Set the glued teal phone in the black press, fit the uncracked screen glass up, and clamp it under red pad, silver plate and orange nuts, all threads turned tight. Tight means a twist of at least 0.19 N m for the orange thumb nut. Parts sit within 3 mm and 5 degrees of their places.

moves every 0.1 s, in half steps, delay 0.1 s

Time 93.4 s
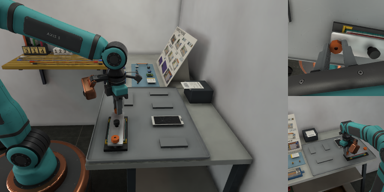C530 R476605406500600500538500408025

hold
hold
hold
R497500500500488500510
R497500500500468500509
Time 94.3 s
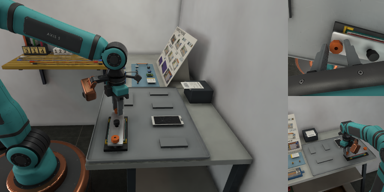C530 R476605406500600500552500415034

R497498500500364497500
R497498500501364498500
R499498502500364500500
R500498500500366500500
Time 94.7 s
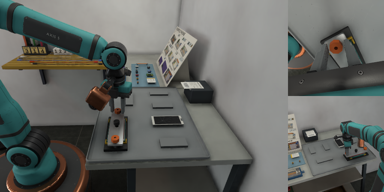C530 R476605406500600500599500489034

R500498500498364499500
R498498499500366500500
R497498500498364499500
R497498500500366500500
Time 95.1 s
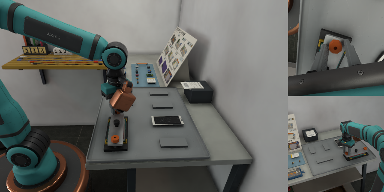C530 R476605406500600500575500566034

R497498500501364498500
R498498499501366498500
R498498499501364498500
R498498499500364500500
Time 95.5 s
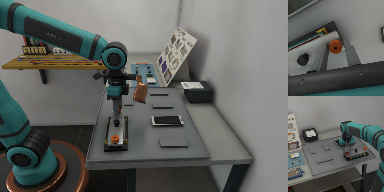C530 R476605406500600500513500599034

R497498500500364500500
R500498500500366500500
R497498500500366500500
R498498499500364500500
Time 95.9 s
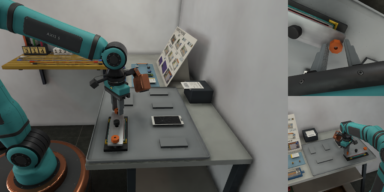C530 R476605406500600500428500570034

R497498500500364500500
R500498500502364501500
R500498500502366501500
R500498500500364500500
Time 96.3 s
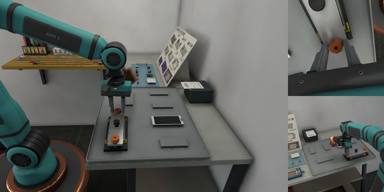C530 R476605406501600500400501494034

R498498499500364500500
R497498500500372500500
R497498500500412500500
R497498500500456500500
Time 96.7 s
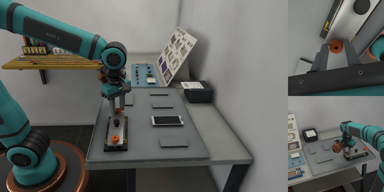C530 R476605406500600500436500423034

R498498499
hold
hold
R497498500500500500492
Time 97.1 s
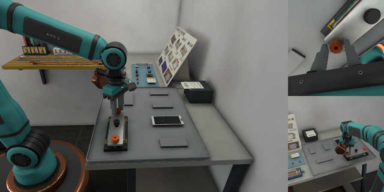C530 R476605406500600500453500412034

hold
R499498502500500500492
hold
R500498500500508500492
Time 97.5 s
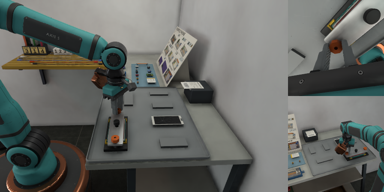C530 R476605406500600500453500412025

R500498500500544500500
R500498500500586500500
R500498500500618500500
R499498502500628500500
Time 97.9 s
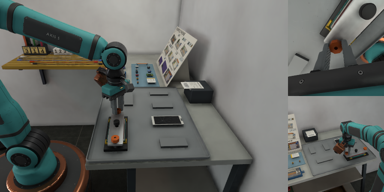C530 R476605406500600500435500424025

R499498502500630500500
R499498502500630500500
R500498500500630500500
R500498500500630500500
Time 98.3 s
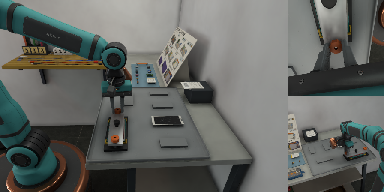C530 R476605406500600500400500492025

R500498500500630500500
R499498502500630500500
R499498502500630500500
R499498502500630500500
